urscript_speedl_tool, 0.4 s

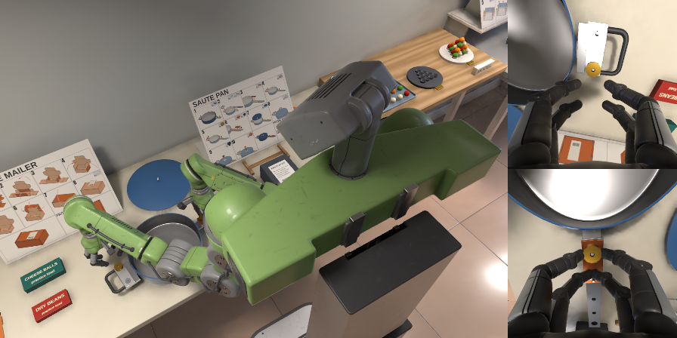R -206 1155 759, 1 100 0, -63 0 78, 19, tips 18 -17 145, 18 18 146, -18 4 146, -18 -5 146. L -503 1123 589, 0 100 0, -70 0 -71, 32, tips 18 24 146, 18 -24 146, -18 -24 146, -18 24 146. Base. Camera 2041, -3 77 64, 100 3 0

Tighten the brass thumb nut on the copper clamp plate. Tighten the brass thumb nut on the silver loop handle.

speedl(in_tool([0.001, 0.000, 0.001, 0.00, 0.00, 0.00]), a=5) # right
rq_move(208) # right
set_thumb([-0.003, -0.062, 0.031]) # right
set_index([0.001, 0.090, 0.049]) # right
set_middle([0.000, 0.086, 0.062]) # right
set_ring([0.000, -0.089, 0.061]) # right
speedl(in_tool([0.000, 0.000, 0.000, 0.00, 0.00, 0.00]), a=5) # left
rq_move(189) # left
set_thumb([0.000, 0.000, 0.000]) # left
set_index([0.000, 0.000, 0.000]) # left
set_middle([0.000, 0.000, 0.000]) # left
set_ring([0.000, 0.000, 0.000]) # left
set_base([0.000, 0.000, 0.000])
